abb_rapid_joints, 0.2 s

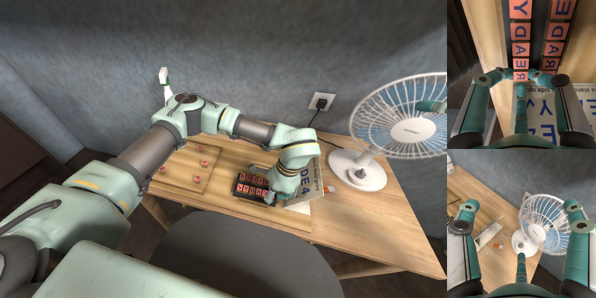R joints 49 73 -1 135 -124 90 -77, 448 -315 388, 84 36 -41, 33 -93 -15, 142, tips 0 -82 147, 71 41 147, -71 41 147. L joints 86 4 -95 102 -128 104 96, 395 -70 47, 0 0 -100, 87 50 0, 22, tips 0 19 147, 19 -11 147, -14 -8 145. Torso joints 271. Base. Head 16 47. Camera 101 20 547, 66 19 -73, 28 -96 0
T_ROB_R: MoveAbsJ [49.1,73.3,-0.6,135.0,-123.8,90.5,-76.8], vmax, fine, tool0;
T_ROB_R: g_MoveTo 142.1;
T_ROB_R: Set_thumb [0.0,-81.8,146.7];
T_ROB_R: Set_index [70.7,40.8,146.7];
T_ROB_R: Set_middle [-70.7,40.8,146.7];
T_ROB_L: MoveAbsJ [85.7,3.6,-94.6,102.3,-128.1,104.2,96.1], vmax, fine, tool0;
T_ROB_L: g_MoveTo 22.3;
T_ROB_L: Set_thumb [0.0,19.4,147.1];
T_ROB_L: Set_index [19.0,-11.2,146.9];
T_ROB_L: Set_middle [-13.7,-8.1,144.7];
Set_torso [271.3];
Set_base [0.0,0.0,0.0];
Set_head [16.3,46.7];

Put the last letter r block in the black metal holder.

T_ROB_L: MoveAbsJ [85.5,3.6,-94.8,102.1,-128.3,104.0,96.1], vmax, fine, tool0;
T_ROB_L: g_MoveTo 22.5;
T_ROB_L: Set_thumb [0.0,20.4,147.1];
T_ROB_L: Set_index [20.0,-11.2,147.0];
T_ROB_L: Set_middle [-14.7,-8.1,144.7];
Set_base [0.0,-0.2,0.0];
